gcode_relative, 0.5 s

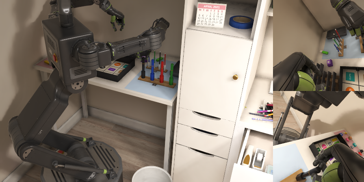R 457 16 142, -1 0 -100, -92 40 1, 14, tips 15 32 124, 24 62 125, 6 61 125, -10 40 66, -21 39 59. L 418 256 246, 0 0 -100, -94 33 0, 8, tips 15 -30 124, 15 -63 125, 6 -44 75, -10 -40 66, -22 -39 59. Base. Camera -402 -1419 1006, 41 73 -55, 87 -49 0

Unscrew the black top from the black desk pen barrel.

T1 G91 G1 X-0.1 Y0.4 Z-0.9 A0.1 B-0.4 C27.2 S0.0
T1 M100 (thumb) 0.3 7.8 -1.7
T1 M100 (index) -0.9 -3.9 -0.9
T1 M100 (middle) -0.9 -4.4 -1.4
T1 M100 (ring) 0.0 -0.1 -2.7
T1 M100 (little) 0.0 0.5 -1.9
T2 G91 G1 X0.0 Y0.0 Z0.0 A0.0 B0.0 C0.0 S8.2
